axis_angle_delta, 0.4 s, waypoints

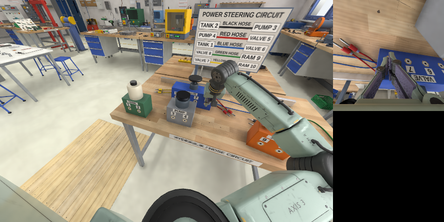R 789 -2 80, 44 7 -90, -18 98 -1, 0. Base. Head 22 42. Camera 233 31 472, 69 27 -67, 37 -93 0

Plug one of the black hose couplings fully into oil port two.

position: -0.7 0.0 -0.2; rotation: 0.02 0.28 0.96 22.4; gripper: 0.5
base: 0.0 0.0 0.0
